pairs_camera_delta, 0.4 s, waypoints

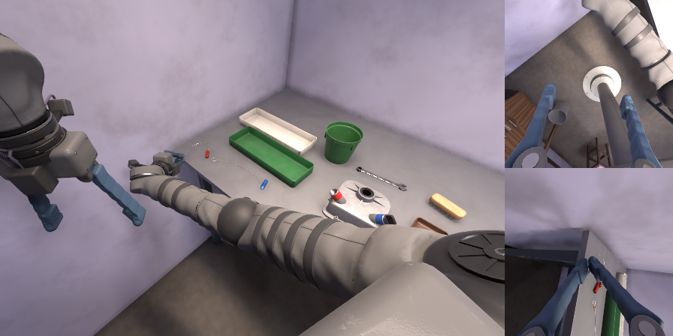R -274 -36 899, 7 -28 96, 3 -96 -29, 0. L -261 83 401, 0 71 70, 100 -5 5, 124. Camera 630, 0 -71 -70

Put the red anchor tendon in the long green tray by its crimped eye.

R: position x=+0 y=-14 z=-14 rotation rx=-1.0 ry=+0.0 rz=+0.0 grip=-1
